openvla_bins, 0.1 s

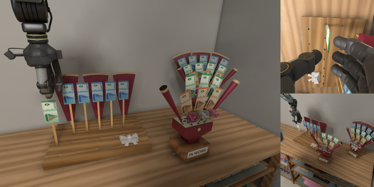R -350 -12 588, -4 91 42, -29 -42 86, 18, tips 0 -22 176, 30 19 178, 0 19 178, -30 19 178. Base. Camera 490, 3 -94 -33

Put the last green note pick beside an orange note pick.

125 130 129 128 128 129 31 128 128 128 128 128 128 128 128 128 128 128 128 128 128 128
